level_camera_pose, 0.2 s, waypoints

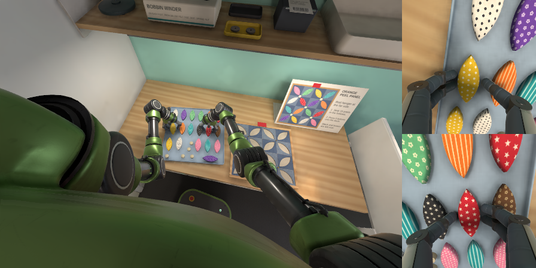R 52 861 486, 0 100 0, 99 0 -12, 44, tips 0 -32 145, 12 30 147, -12 30 147. L -191 862 500, 0 100 0, 100 0 7, 44, tips 0 31 145, 12 -30 146, -12 -30 146. Base. Camera 882, 0 89 46, 100 0 0
R513715371500600500599500488044t500500500i500500500m500500500 L452715375500600500600500507044t500500500i500500500m500500500 B500500500

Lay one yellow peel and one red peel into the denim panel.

R513716371500600500599500489036t500505500i500495500m500495500 L452716375500600500600500507036t500495500i500504500m500504500
